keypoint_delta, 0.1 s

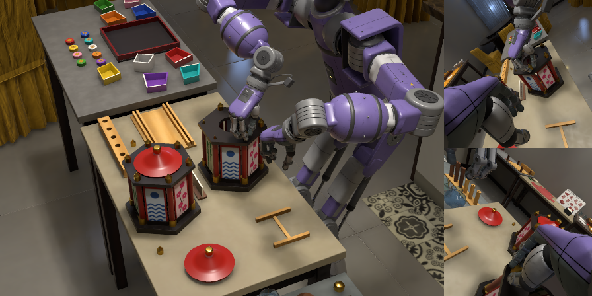R 46 1110 1487, 0 100 -1, -72 -1 -69, 9, tips 16 31 124, 24 53 126, 6 57 125, -10 44 56. L 124 1048 1289, 0 100 0, 69 0 -72, 32, tips 15 -23 125, 24 -70 126, 7 -70 126, -10 -40 66. Base. Camera 1270, -1 61 79, 100 2 0

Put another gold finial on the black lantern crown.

R500503500503500504496500498t500499500i500500499r500499501 L500500500496500503502500497t500500500i500500500m500500500r500499499 B500500500
